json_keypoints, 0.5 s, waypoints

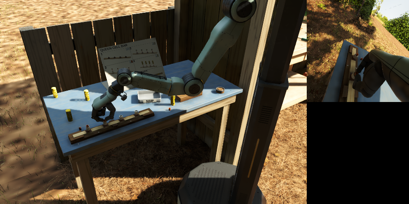R 629 328 890, 0 0 -100, 85 52 0, 0, tips 22 42 128, 24 67 131, 8 52 83, -13 49 74. Base. Camera -4 1171 1641, 33 -78 -53, -93 -38 -2
{"arm": {"points": [628.8, 328.4, 1009.5, 620.6, 322.9, 889.5, 637.6, 333.3, 889.5], "thumb": [21.8, 42.0, 128.5], "index": [24.5, 67.4, 130.8], "middle": [8.2, 52.4, 83.4], "ring": [-13.4, 48.6, 74.2]}, "base": [0.0, 0.0, 0.000]}

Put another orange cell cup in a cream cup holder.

{"arm": {"points": [625.4, 330.6, 1008.7, 617.1, 325.0, 888.7, 634.1, 335.4, 888.7], "thumb": [22.8, 46.0, 127.5], "index": [25.5, 64.4, 129.8], "middle": [8.2, 52.4, 80.4], "ring": [-13.5, 49.6, 72.2]}, "base": [0.3, 0.0, 0.000]}
